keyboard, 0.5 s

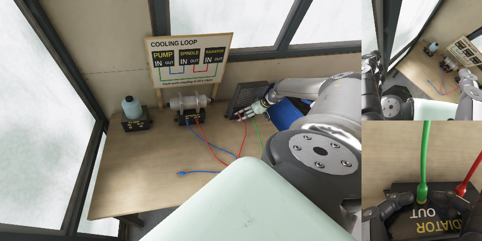R 451 677 638, -16 95 27, -95 -8 -29, 24, tips 0 -21 129, 23 102 129, 0 20 131, -23 103 129. L -264 -52 -104, -30 62 73, 70 -37 61, 126, tips 0 76 145, 23 -74 147, 0 -74 147, -23 -74 147. Base. Head -36 49. Camera 1569, 0 75 66, 100 0 0

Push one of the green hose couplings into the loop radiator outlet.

R> f2 s9 i2 e2 x1 thumb 0 1 0 L> a1 w1
